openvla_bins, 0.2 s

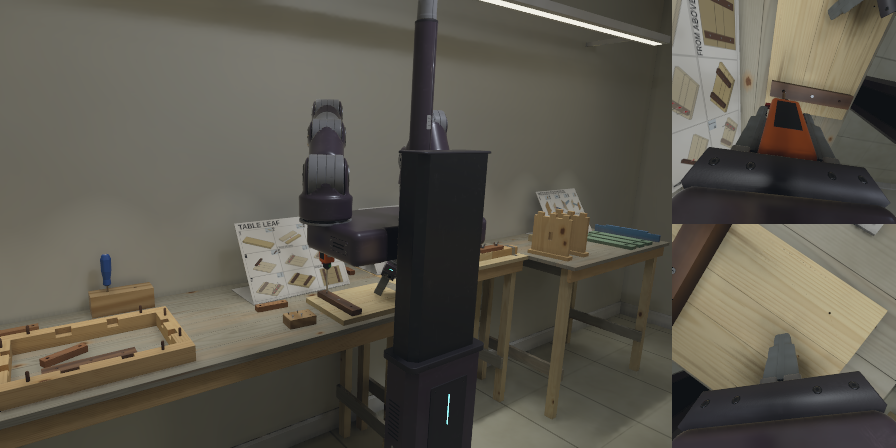R 155 242 1645, -42 87 26, 20 -19 96, 0. L -31 95 1577, 1 98 21, 56 17 -81, 46. Base. Camera 1414, 2 -98 -20

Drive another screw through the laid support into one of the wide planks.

128 128 128 128 128 128 1 129 130 128 128 128 128 99 128 128 128
